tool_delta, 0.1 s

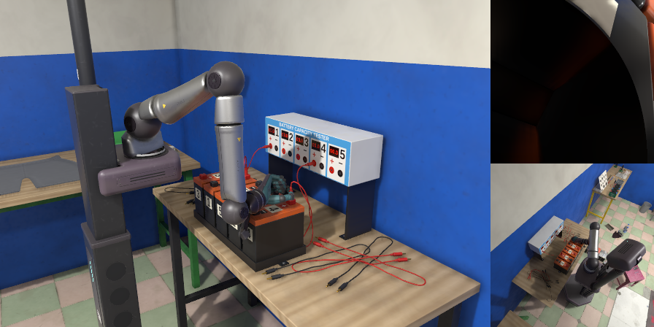R 141 478 1146, 98 6 19, -18 -14 97, 0, tips 15 37 105, 19 56 108, 6 45 62, -10 43 56, -22 42 51. Base. Camera 1502, -1 32 95, 100 2 0

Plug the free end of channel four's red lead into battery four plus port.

R508498500500500501500t506521487i506477481m500500500r500500500l501499501 B500500500
